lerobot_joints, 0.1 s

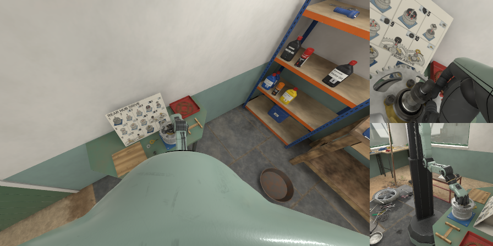R joints 0 1 99 7 -60 -11, 605 44 142, 8 1 -100, 98 16 8, 0, tips 22 43 129, 24 70 131, 8 54 76, -14 52 67. Torso joints 827. Base. Head -3 58. Camera 99 -4 992, 53 -3 -85, -5 -100 0
{"j1.pos": -0.3, "j2.pos": 1.3, "j3.pos": 99.3, "j4.pos": 7.0, "j5.pos": -59.7, "j6.pos": -10.5, "grip.pos": 0, "thumb_x.pos": 22.2, "thumb_y.pos": 42.8, "thumb_z.pos": 128.6, "index_x.pos": 24.2, "index_y.pos": 69.6, "index_z.pos": 131.1, "middle_x.pos": 8.5, "middle_y.pos": 53.7, "middle_z.pos": 76.0, "ring_x.pos": -13.5, "ring_y.pos": 52.0, "ring_z.pos": 67.5, "t1.pos": 826.6, "forward.pos": 0.0, "left.pos": 0.0, "turn_left.pos": 0.0, "pan.pos": -3.1, "tilt.pos": 58.1}

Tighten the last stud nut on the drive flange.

{"j1.pos": 0.1, "j2.pos": 1.5, "j3.pos": 99.5, "j4.pos": 8.4, "j5.pos": -60.2, "j6.pos": -12.6, "grip.pos": 0, "thumb_x.pos": 22.2, "thumb_y.pos": 41.8, "thumb_z.pos": 128.6, "index_x.pos": 25.2, "index_y.pos": 69.6, "index_z.pos": 131.1, "middle_x.pos": 8.4, "middle_y.pos": 53.7, "middle_z.pos": 76.3, "ring_x.pos": -13.5, "ring_y.pos": 51.4, "ring_z.pos": 68.1, "t1.pos": 826.6, "forward.pos": 0.0, "left.pos": 0.0, "turn_left.pos": 0.0, "pan.pos": -3.1, "tilt.pos": 58.0}
